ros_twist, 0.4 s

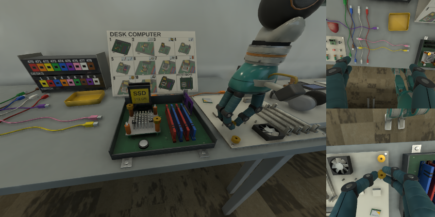R 391 -230 49, 1 0 -100, 0 100 0, 8, tips 0 -13 145, 12 12 146, -12 12 147. L 511 371 313, 0 1 -100, 0 -100 -1, 126, tips 0 75 145, 12 -74 147, -12 -74 147. Base. Head -8 33. Camera 196 -13 235, 83 -12 -54, -14 -99 0

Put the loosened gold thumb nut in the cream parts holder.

right_twist: {linear: {x: 0.001, y: 0.001, z: -0.056}, angular: {x: 0.00, y: 0.00, z: 0.00}}
right_gripper: {position: 0.000}
right_thumb: {thumb_x: 0.000, thumb_y: 0.000, thumb_z: 0.000}
right_index: {index_x: 0.000, index_y: 0.000, index_z: 0.000}
right_middle: {middle_x: 0.000, middle_y: 0.000, middle_z: 0.000}
left_twist: {linear: {x: 0.000, y: 0.000, z: 0.000}, angular: {x: 0.00, y: 0.00, z: 0.00}}
left_gripper: {position: 0.126}
left_thumb: {thumb_x: 0.000, thumb_y: 0.000, thumb_z: 0.000}
left_index: {index_x: 0.000, index_y: 0.000, index_z: 0.000}
left_middle: {middle_x: 0.000, middle_y: 0.000, middle_z: 0.000}
cmd_vel: {linear: {x: 0.000, y: 0.000}, angular: {z: 0.000}}
head: {pan: 0.00, tilt: 0.00}
